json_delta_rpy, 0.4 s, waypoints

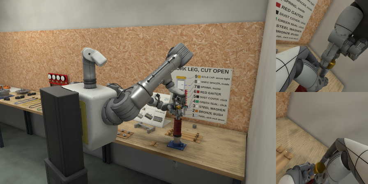R 643 -157 300, 1 1 -100, 29 -96 -1, 16, tips 15 27 135, 16 71 135, 7 48 68, -11 47 60. L 637 -171 241, -24 -88 -40, -97 26 0, 1, tips 17 -38 133, 18 -61 135, 7 -49 68, -11 -47 60. Base. Camera -460 -852 741, 69 68 -26, 70 -71 0

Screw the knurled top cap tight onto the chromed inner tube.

{"right": {"position": {"x": -2.0, "y": 0.1, "z": 0.0}, "rotation": {"roll": -1.1, "pitch": 0.4, "yaw": -50.5}, "grip": 0.01, "thumb": {"thumb_x": 6.0, "thumb_y": 27.2, "thumb_z": -8.0}, "index": {"index_x": 3.0, "index_y": -19.8, "index_z": -6.0}, "ring": {"ring_x": 0.0, "ring_y": 0.1, "ring_z": 0.0}}, "left": {"position": {"x": -0.7, "y": 0.7, "z": -0.1}, "rotation": {"roll": 0.1, "pitch": -0.1, "yaw": 0.1}, "grip": 0.00, "thumb": {"thumb_x": -1.0, "thumb_y": -5.0, "thumb_z": -1.0}, "index": {"index_x": 0.7, "index_y": 7.4, "index_z": -2.2}, "middle": {"middle_x": 0.0, "middle_y": 0.8, "middle_z": 0.1}, "ring": {"ring_x": 0.0, "ring_y": 0.0, "ring_z": -0.1}}, "base": {"forward": -0.1, "left": 0.2, "turn_left": 0.0}}
